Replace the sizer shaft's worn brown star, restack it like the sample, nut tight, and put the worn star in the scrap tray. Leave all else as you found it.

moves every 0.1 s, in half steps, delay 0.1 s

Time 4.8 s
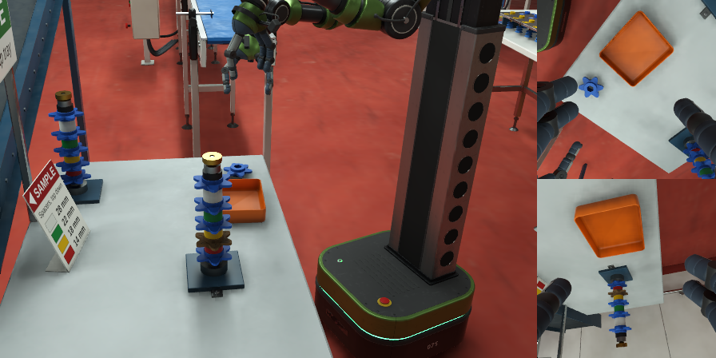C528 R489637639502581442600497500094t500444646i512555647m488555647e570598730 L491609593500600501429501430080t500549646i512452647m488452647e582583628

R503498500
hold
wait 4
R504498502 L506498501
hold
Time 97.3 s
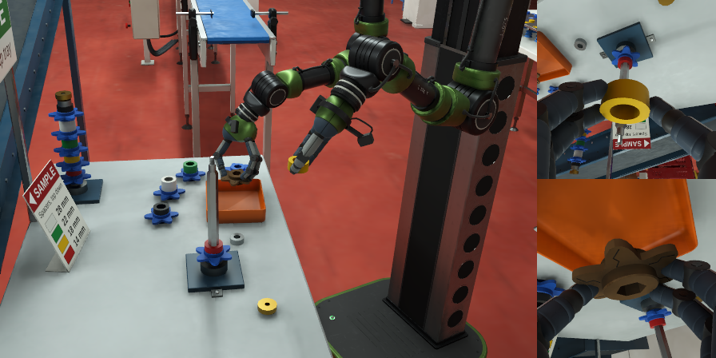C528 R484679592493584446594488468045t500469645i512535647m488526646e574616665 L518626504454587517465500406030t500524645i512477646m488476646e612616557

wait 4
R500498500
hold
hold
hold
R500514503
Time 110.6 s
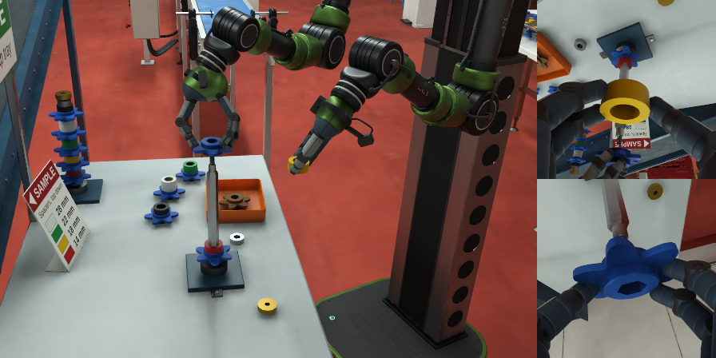C528 R474624519511583445599488503044t500469645i512535647m488526646e535601617 L518626504454587517465500406030t500524645i512477646m488476646e612616557

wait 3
R502498503
hold
hold
R499502506
R497508507500498497500
R499520506
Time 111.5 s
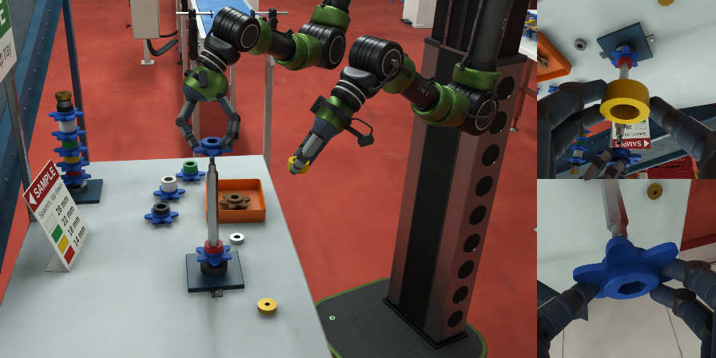C528 R474624519511582445599488503044t500469645i512535647m488526646e535601617 L518626504454587517465500406030t500524645i512477646m488476646e612616557

R500530503
R500538503
R500542503
R502542503
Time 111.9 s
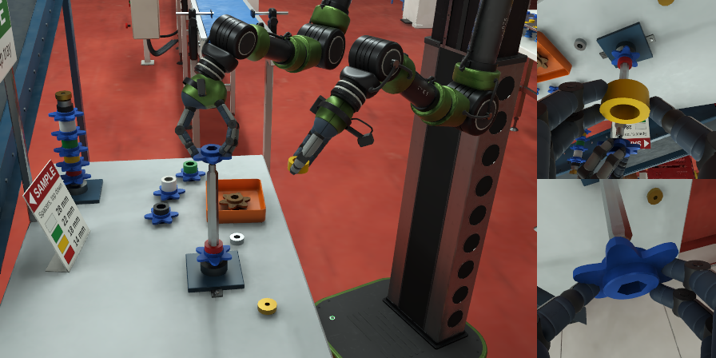C528 R474629520513583445599487504044t500469645i512535647m488526646e535601618 L518626504454587517465500406030t500524645i512477646m488476646e612616557

R502544503
R502550503
R502560503
R501574504
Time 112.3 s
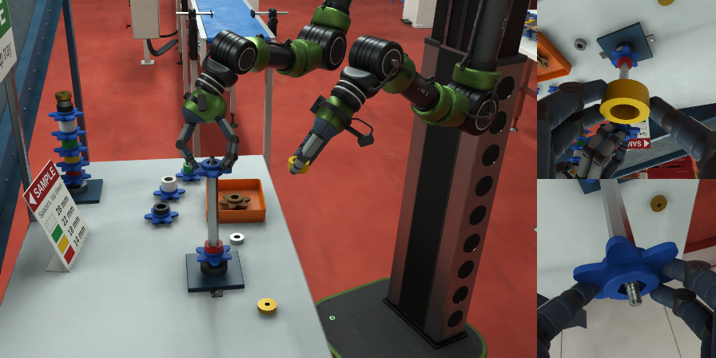C528 R474637519513582445599487503044t500469645i512535647m488527646e536602619 L518626504454587517465500406030t500524645i512477646m488476646e612616557

R501588504
R501596504
R501598504
R501598504
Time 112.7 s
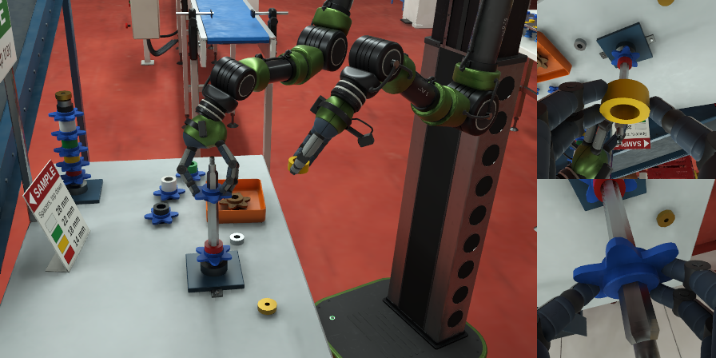C528 R474652519513582445599487504044t500469645i512536647m488527646e537603620 L518626504454587517465500406030t500524645i512477646m488476646e612616557

R501598504
R501588504
R501576504t500515496i500480495
R501556504 Lt500487497i500511497m500515494
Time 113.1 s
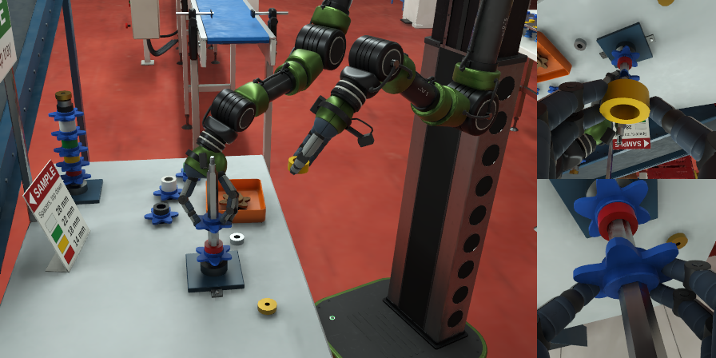C528 R474670519513582445599487504044t500469645i512536647m488527646e535601618 L518626504454587517465500406030t500524645i512477646m488476646e612616557

R501538504
R501520504
R501508504
Lt500484495i500509497
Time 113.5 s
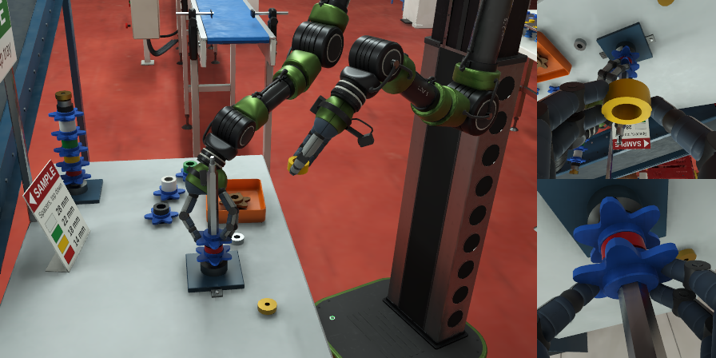C528 R474678519513582445599487503044t500469645i512535647m488526646e533599616 L518626504454587517465500406030t500525645i512478646m488478645e612616557

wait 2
Rt500508498i500490498m500496499
Rt500501500i500500501m500499500
Rt500499500i500501500m500502500
Rt500498500i500502500m500503500
Rt500496500i500503500m500504500
Rt500492500i500507499m500511500 Lm500513496
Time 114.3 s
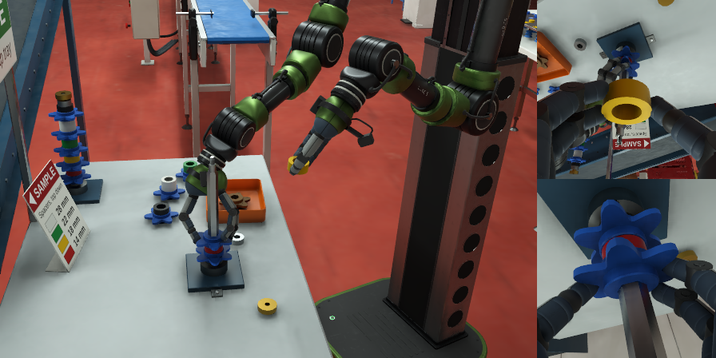C528 R474678519513582445599487503049t500467645i512538647m488529646e533599616 L518626504454587517465500406030t500525645i512478646m488478645e612616557

Rt500481500i500516499m500519500
Rt500479500i500519499m500522500
Rt500486500i500512500m500516500
Ri500503500m500509500
